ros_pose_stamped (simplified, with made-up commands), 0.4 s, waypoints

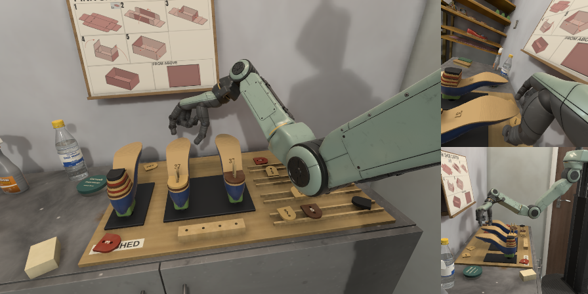R 764 92 165, 2 38 -93, 77 59 26, 44, tips 18 13 146, 19 100 146, 8 52 89, -14 49 80. Base. Camera 144 282 423, 80 -41 -43, -47 -88 -5
pose: {position: {x: 0.7643, y: 0.0921, z: 0.1650}, orientation: {x: -0.417, y: -0.888, z: -0.178, w: 0.071}}
gripper: {position: 0.0442}
thumb: {thumb_x: 0.0179, thumb_y: 0.0128, thumb_z: 0.1458}
index: {index_x: 0.0191, index_y: 0.1000, index_z: 0.1464}
middle: {middle_x: 0.0084, middle_y: 0.0523, middle_z: 0.0890}
ring: {ring_x: -0.0137, ring_y: 0.0487, ring_z: 0.0796}
base: {forward: 0.0000, left: 0.0000, turn_left: 0.000}

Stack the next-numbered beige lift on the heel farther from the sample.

pose: {position: {x: 0.8319, y: 0.0921, z: 0.1048}, orientation: {x: -0.545, y: -0.823, z: -0.126, w: 0.099}}
gripper: {position: 0.0443}
thumb: {thumb_x: 0.0180, thumb_y: 0.0133, thumb_z: 0.1456}
middle: {middle_x: 0.0084, middle_y: 0.0523, middle_z: 0.0884}
ring: {ring_x: -0.0137, ring_y: 0.0487, ring_z: 0.0797}
base: {forward: 0.0001, left: 0.0000, turn_left: 0.000}
